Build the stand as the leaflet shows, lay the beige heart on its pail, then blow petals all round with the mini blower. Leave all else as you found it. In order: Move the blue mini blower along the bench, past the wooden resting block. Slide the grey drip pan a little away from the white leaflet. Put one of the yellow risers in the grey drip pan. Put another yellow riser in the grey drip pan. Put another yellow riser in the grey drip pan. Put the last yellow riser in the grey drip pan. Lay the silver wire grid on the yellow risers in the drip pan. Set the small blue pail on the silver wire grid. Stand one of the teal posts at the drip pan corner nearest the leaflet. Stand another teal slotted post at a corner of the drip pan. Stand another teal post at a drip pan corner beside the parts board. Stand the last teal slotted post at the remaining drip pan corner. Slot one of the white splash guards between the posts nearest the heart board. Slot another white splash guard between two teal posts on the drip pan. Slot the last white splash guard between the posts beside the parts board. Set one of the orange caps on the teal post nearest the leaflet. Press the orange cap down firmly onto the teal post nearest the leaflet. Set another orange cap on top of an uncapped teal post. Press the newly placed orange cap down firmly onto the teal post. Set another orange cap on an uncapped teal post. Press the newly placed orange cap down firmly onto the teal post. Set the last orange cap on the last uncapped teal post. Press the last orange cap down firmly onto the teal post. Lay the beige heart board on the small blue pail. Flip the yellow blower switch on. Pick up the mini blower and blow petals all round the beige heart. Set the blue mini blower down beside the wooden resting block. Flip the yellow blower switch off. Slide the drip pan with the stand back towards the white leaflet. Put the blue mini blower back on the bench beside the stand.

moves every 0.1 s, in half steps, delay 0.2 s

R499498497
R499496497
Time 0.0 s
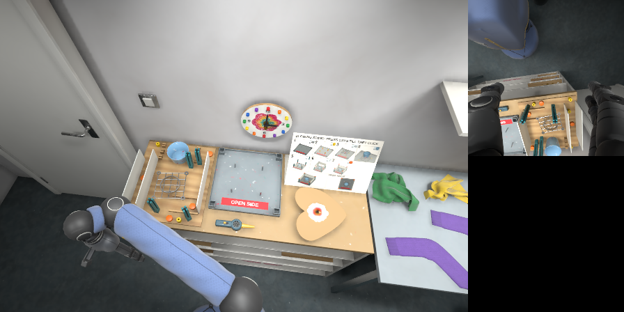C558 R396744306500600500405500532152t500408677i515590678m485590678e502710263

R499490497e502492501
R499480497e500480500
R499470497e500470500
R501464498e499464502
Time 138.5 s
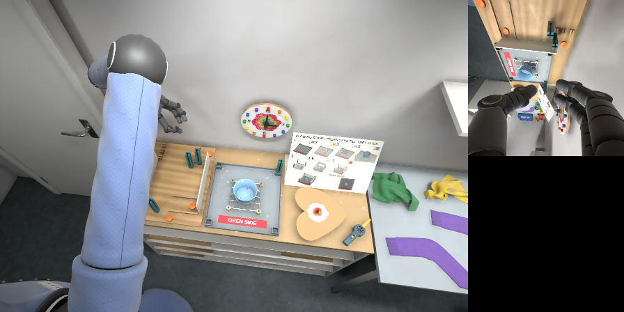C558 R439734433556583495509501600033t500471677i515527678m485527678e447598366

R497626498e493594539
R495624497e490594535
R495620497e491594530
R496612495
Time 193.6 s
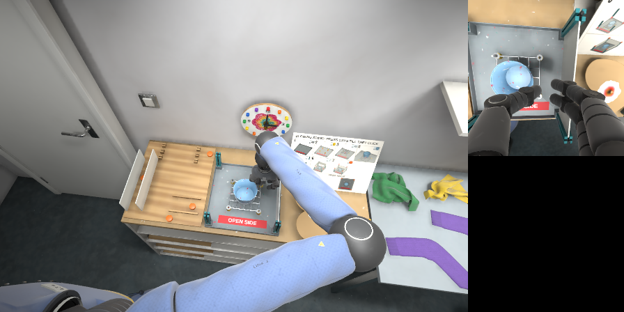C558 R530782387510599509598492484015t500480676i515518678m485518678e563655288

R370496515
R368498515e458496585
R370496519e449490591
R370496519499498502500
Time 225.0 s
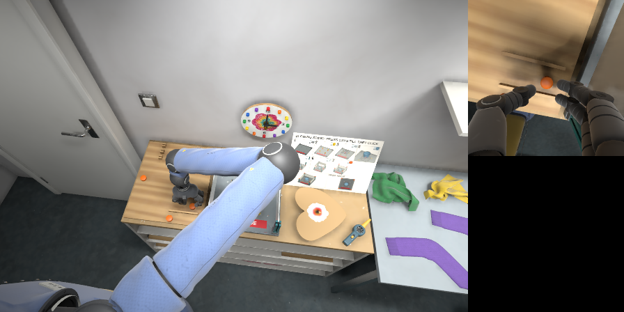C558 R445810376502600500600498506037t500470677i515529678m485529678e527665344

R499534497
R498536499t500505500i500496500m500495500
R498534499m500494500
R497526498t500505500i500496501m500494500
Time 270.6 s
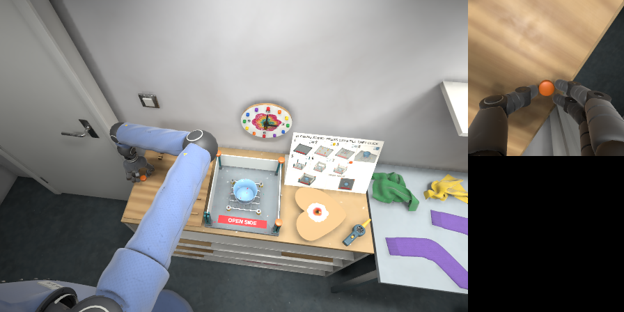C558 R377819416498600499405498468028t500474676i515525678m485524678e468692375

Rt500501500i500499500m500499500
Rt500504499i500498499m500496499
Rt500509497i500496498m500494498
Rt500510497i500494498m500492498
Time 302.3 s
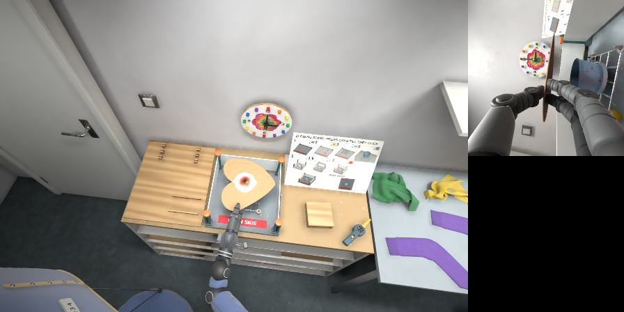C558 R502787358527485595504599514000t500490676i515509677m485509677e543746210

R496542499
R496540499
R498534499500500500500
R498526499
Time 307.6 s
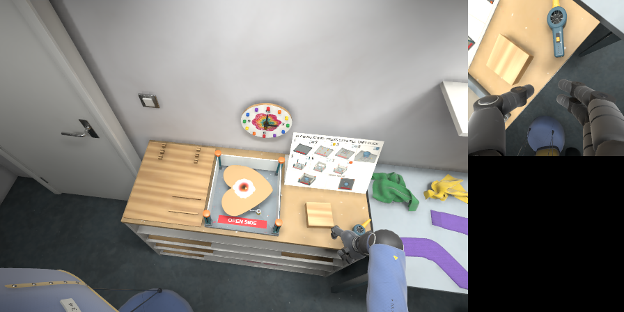C558 R613797323496597523548522415044t500466676i515533678m485533678e569679210

R569498516483488493500
R565500516483490493500
R552506512486492493500e468508644
R535512512490494493500e468510619
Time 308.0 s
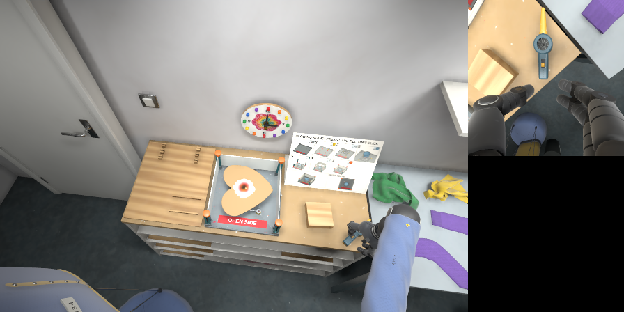C558 R632797326497600508558508419044t500466676i515533678m485533678e567678239

R520508506496496495500e476516581
Re484516547
R498496499
hold
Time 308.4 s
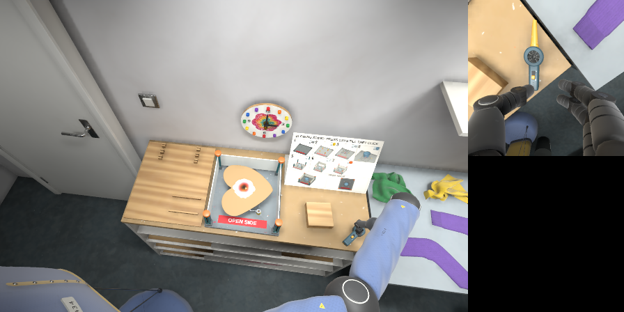C558 R641800328499600501561501421044t500466676i515533678m485533678e562678259

R494498498498500499500
hold
hold
hold
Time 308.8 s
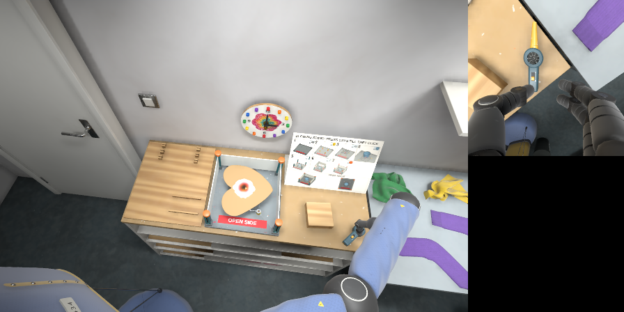C558 R642800328500600500562501421044t500466676i515533678m485533678e561678261

hold
hold
hold
hold
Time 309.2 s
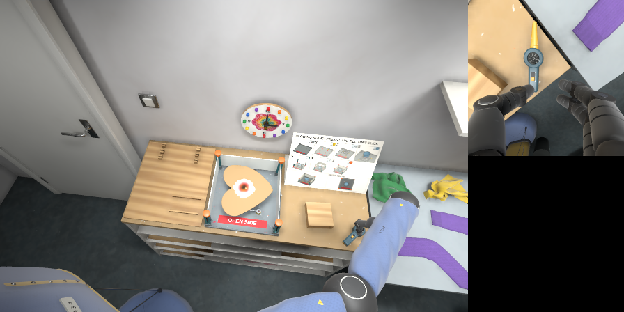C558 R641800329500600500562500421044t500466676i515533678m485533678e561678261

hold
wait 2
R494518498e486528527
R494540498500498500500e483538535
R492546497e478544538
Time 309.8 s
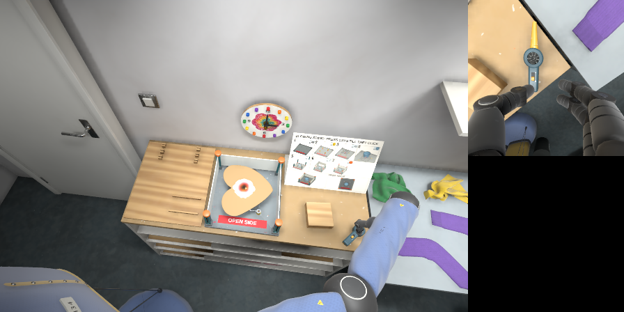C558 R642801329500600500562500421044t500466676i515533678m485533678e561678261

R496536499
R492534497
R492528497
R493524495501500498500e484530530
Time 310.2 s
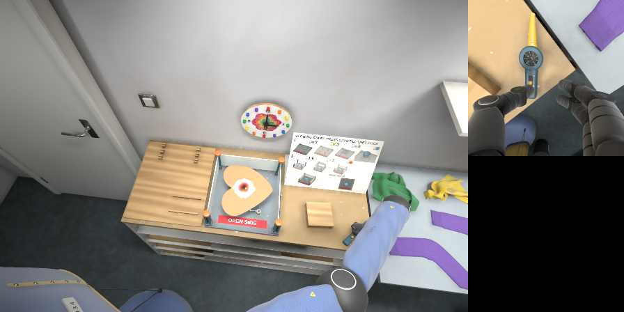C558 R641811329499600500562500422044t500466676i515533678m485533678e559684265

R495520497e483526532
R500510500e476532542
R503508502t500499501e470540554
R502508504e468542556
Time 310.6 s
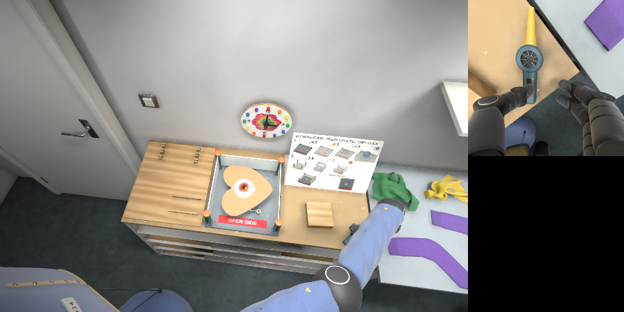C558 R641816329499600501562501422043t500467676i515533678m485533678e558687267

R502506504e470534550
R500492500e486506524
R494478498498500496500t500498502
R486474500501500491500t500499501
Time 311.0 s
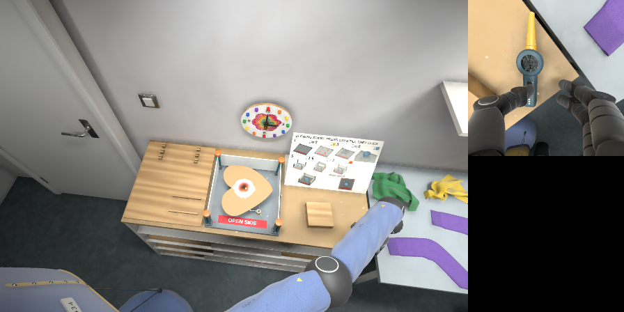C558 R643816331499600502562502422043t500467676i515533678m485533678e555690273

R479476505507500486500
R472482512515500481500t500501499
R469490520519500479500
R474492521516500480500
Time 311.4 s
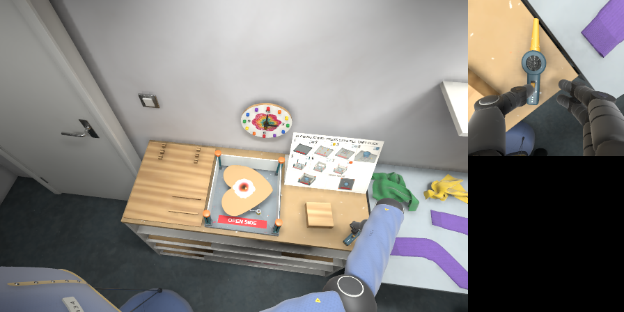C558 R641812332507600505563499422044t500465677i515533678m485533678e562681260

R477496518513500485500
R486496513508500491500
hold
hold
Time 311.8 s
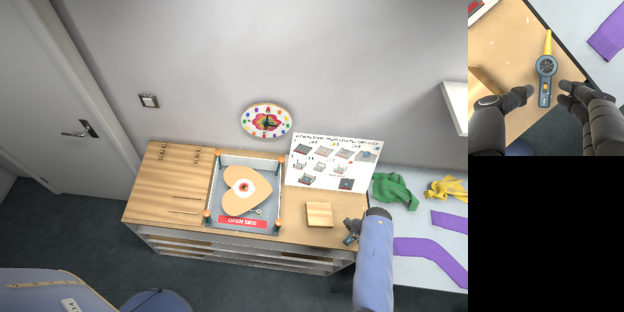C558 R637811337520597515563499422043t500466676i515533678m485533678e567677242

R498496496502500501500
R497496498
hold
hold
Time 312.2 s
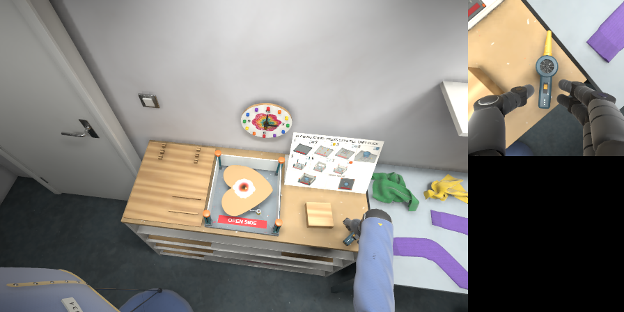C558 R637812336520597516563500422043t500466676i515533678m485533678e567677240

hold
hold
hold
hold
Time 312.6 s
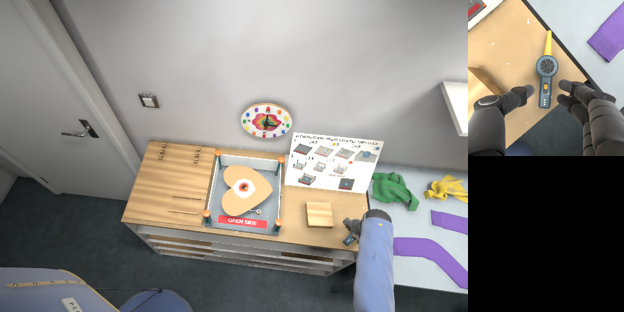C558 R637812337520597517563500422043t500466676i515533678m485533678e567677240

hold
hold
hold
hold
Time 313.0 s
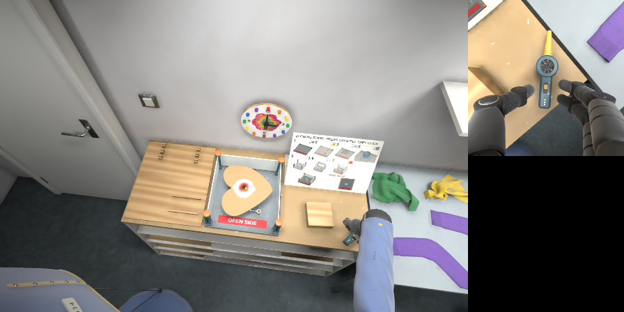C558 R637812337520597517563500422043t500466676i515533678m485533678e567677240

hold
hold
hold
hold
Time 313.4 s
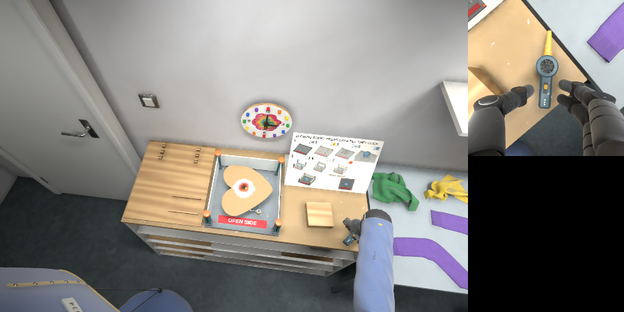C558 R637812337520597517563500422043t500466676i515533678m485533678e567677240

hold
hold
R498508499
R500522500
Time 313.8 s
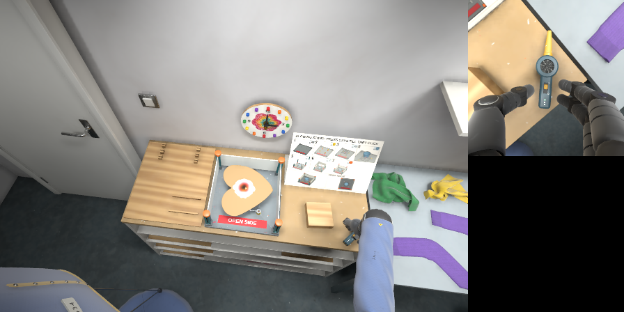C558 R637812337520597517563500422043t500466676i515533678m485533678e567677240

R499530502500502500500
R498532503t500504500i500496500m500497500
R499530502t500505500i500495500m500496500
R500520500i500495500m500496500
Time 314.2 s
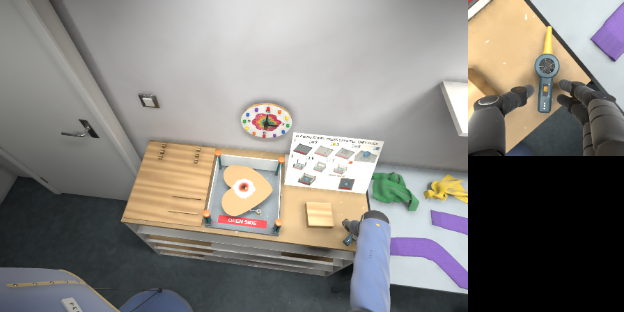C558 R637817337520597516562500422043t500466676i515532678m485533678e567680242

R498510499t500505500i500495500m500496500
Rt500505500i500495500m500496500
Rt500505500i500495500m500496500
Rt500505500i500495500m500496500
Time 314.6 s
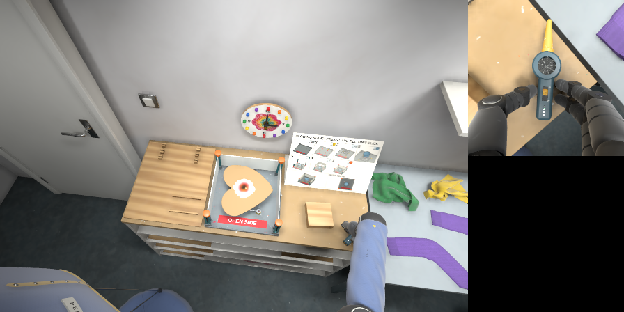C558 R638822337520597516562500421033t500472676i515527678m485528678e566683244

Rt500499500i500500499m500496501
Rt500506498i500495498m500496499
Rt500519492i500485494m500487495
Rt500531485i500476491m500479491
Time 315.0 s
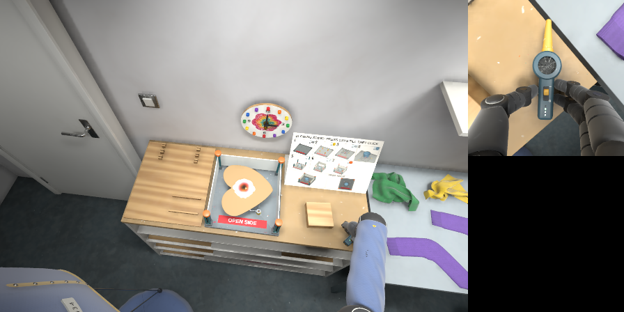C558 R638822337520597516562500421027t500474677i515524678m485524678e566683244

Rt500532484i500475490m500477490
Rt500531485i500475490m500477491
hold
hold
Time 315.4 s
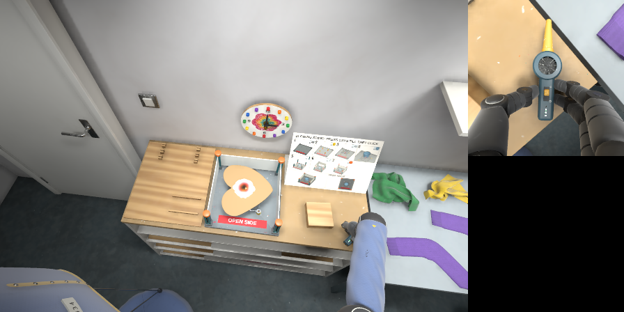C558 R638822337520597516562500421023t500477675i515523677m485523677e566683244

hold
hold
hold
hold
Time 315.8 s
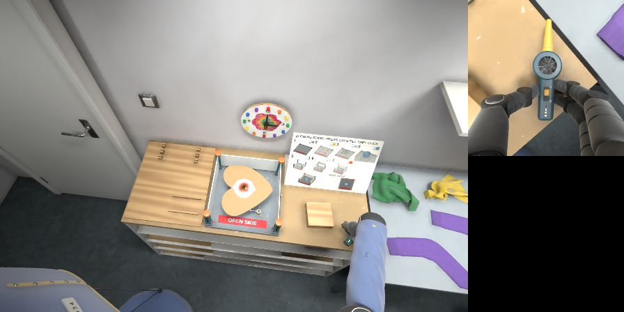C558 R638822337520597516562500421023t500477675i515523677m485523677e566683244

hold
hold
hold
hold
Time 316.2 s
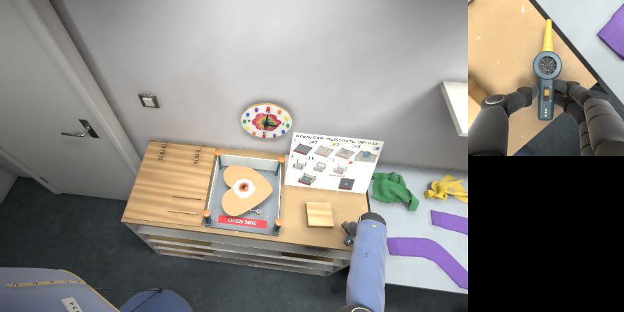C558 R638822337520597516562500421023t500477675i515523677m485523677e566683244

hold
hold
hold
hold
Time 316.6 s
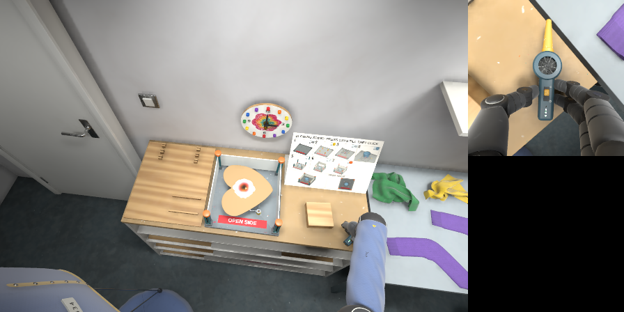C558 R638822337520597516562500421023t500477675i515523677m485523677e566683244

hold
hold
hold
hold
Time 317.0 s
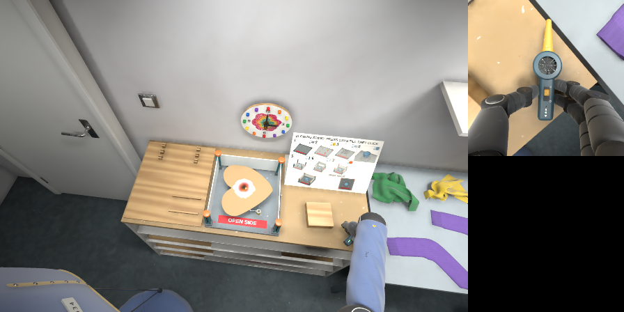C558 R638822337520597516562500421023t500477675i515523677m485523677e566683244

hold
hold
Rt500530486m500476490
hold
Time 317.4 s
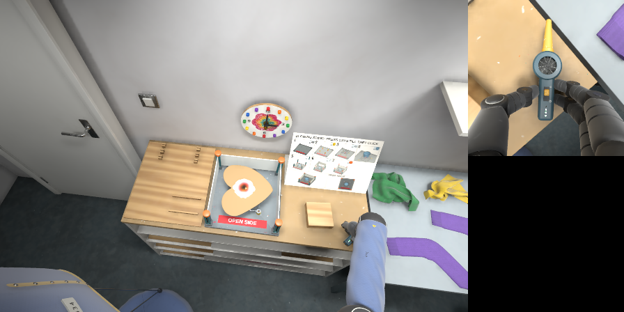C558 R638822337520597516562500421023t500477675i515523677m485523677e566683244

hold
R496492499
R496472499
R490450500498498499500
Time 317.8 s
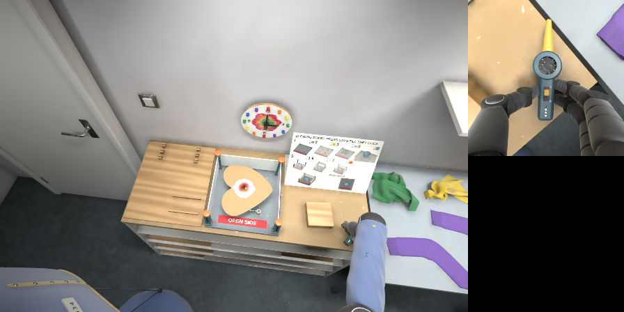C558 R638822337520597516562500421023t500477675i515523677m485523677e566683244

R464434502496494502500
R434426508492490504500
R409432512489486505500
R391442517487482508500
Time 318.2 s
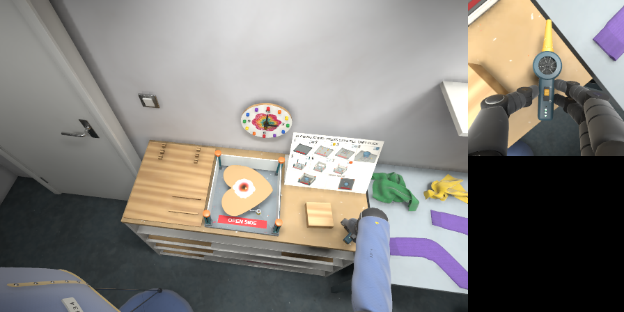C558 R632812338519597515564499423023t500477675i515523677m485523677e567678241

R384446517484480509500
R383446518484480509500
R381446517486480510500
R382448516486480510500
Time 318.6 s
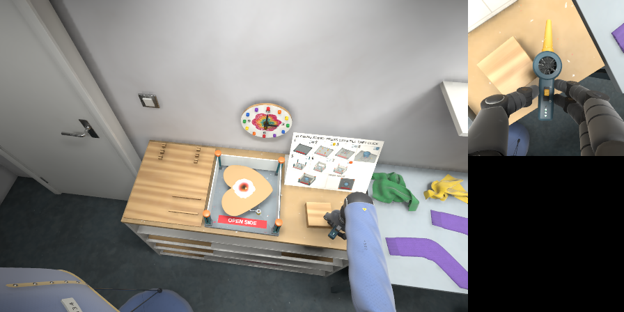C558 R612801341514599509573496432023t500477675i515523677m485523677e568668239

R384446517484480509500
R383446518484480509500
R381446520486480510500
R381446520486480510500e484468557
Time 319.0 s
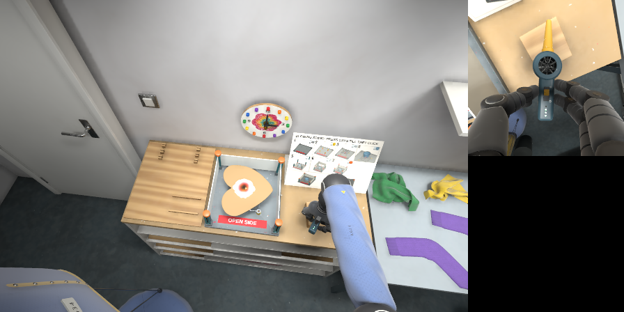C558 R584788344508600500584494446023t500477675i515523677m485523677e567661244

R381446520484480509500e478444570
R381446517484480509500e469418580
R381444517484480509500e465428583
R383446518484480509500e460430579
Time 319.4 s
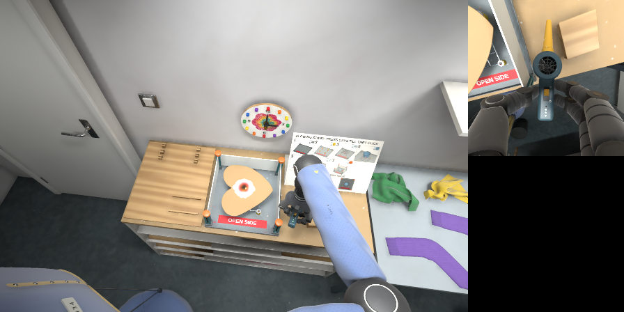C558 R562778348503600492590494458023t500477675i515523677m485523677e564652255

R383448518486480510500e457440580
R380446519486480510500e450438582
R381446517484480509500e443438585
R384450517485480507500e445454579
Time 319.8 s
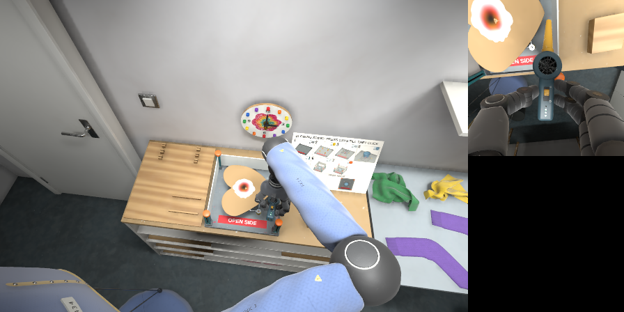C558 R533766352499598481597496475023t500477675i515523677m485523677e556635271

R399472515488484506500e456484567
R422496511491488506500e459492562
R457518506495494504500e467492548
R482530502498498503500e481504531
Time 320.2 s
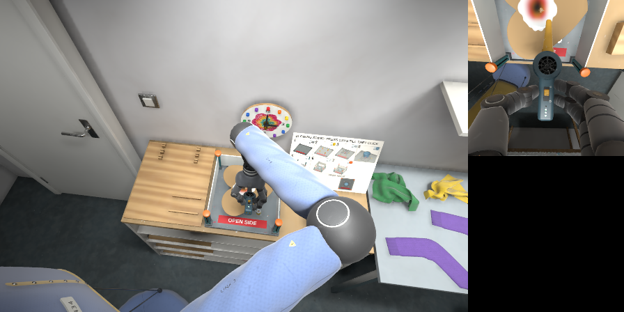C558 R511758355499596472599498488023t500477675i515523677m485523677e545625286

R494520498
hold
hold
R496496499
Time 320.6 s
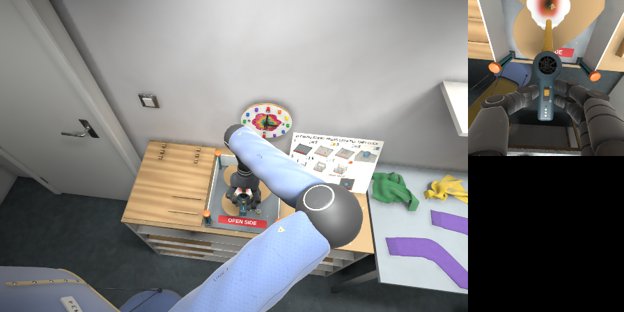C558 R507763355497595470600500490023t500477675i515523677m485523677e540624292

hold
hold
R497498501
hold
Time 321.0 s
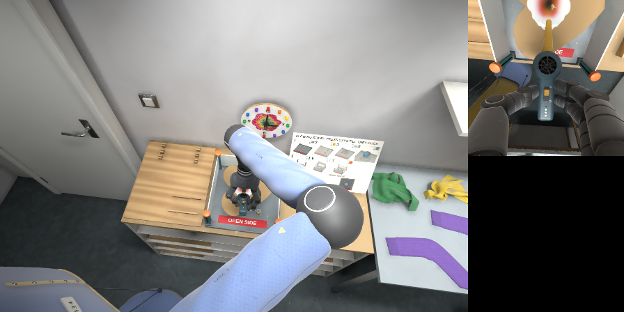C558 R507763355497595470600500490023t500477675i515523677m485523677e540624292

hold
hold
hold
hold
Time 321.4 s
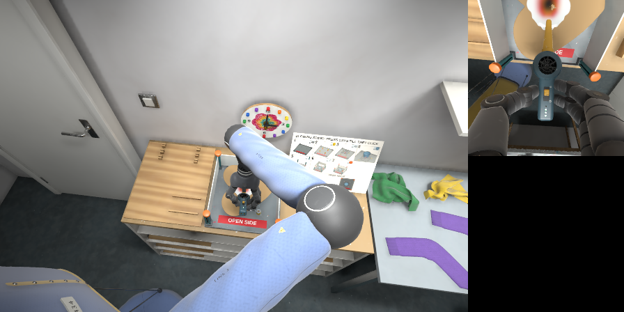C558 R507763355497595470600500490023t500477675i515523677m485523677e540624292

Ri500475491m500475489
hold
hold
hold
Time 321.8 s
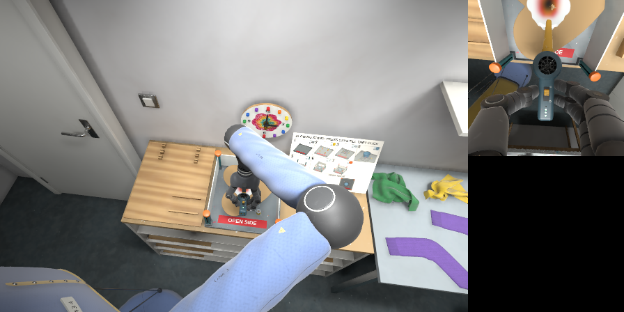C558 R507763355497595470600500490023t500477675i515523678m485523677e540624292

hold
hold
hold
hold
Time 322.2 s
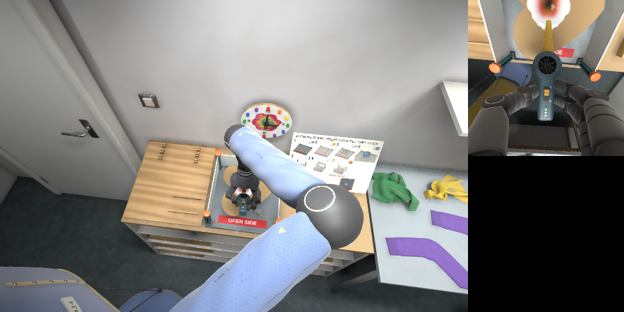C558 R507763355497595470600500490023t500477675i515523678m485523677e540624292

hold
R499512502
R499530504
R499544504503498499500
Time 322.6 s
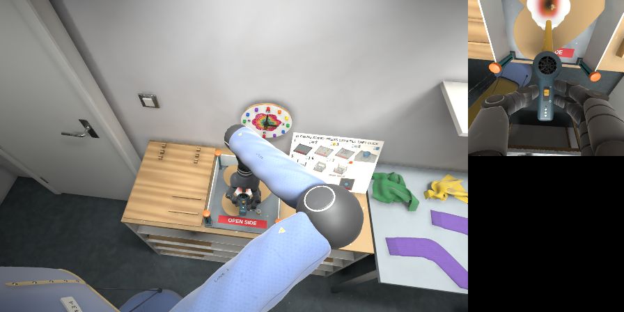C558 R507764355497595470600500490023t500477675i515523678m485523677e540624292

R500550507
R499542504
R497528501
R497512501
